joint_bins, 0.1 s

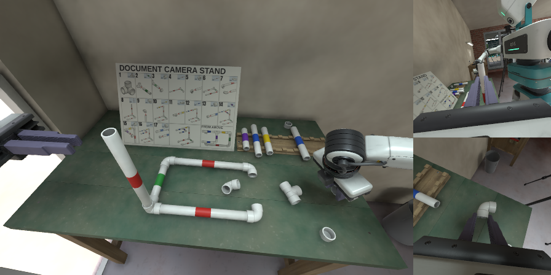R joints 94 78 -116 127 -121 94 141, 330 -454 63, 1 -47 -88, -100 -4 1, 32. L joints 78 66 -88 79 -3 90 -101, 420 217 302, -24 -97 0, -97 24 0, 12. Torso joints 385. Base. Head -10 44. Camera 151 -14 538, 71 -12 -69, -17 -98 0

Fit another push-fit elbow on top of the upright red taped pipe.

134 131 135 131 138 127 117 45 128 128 128 128 128 128 128 24 128 128 128 128 128 128
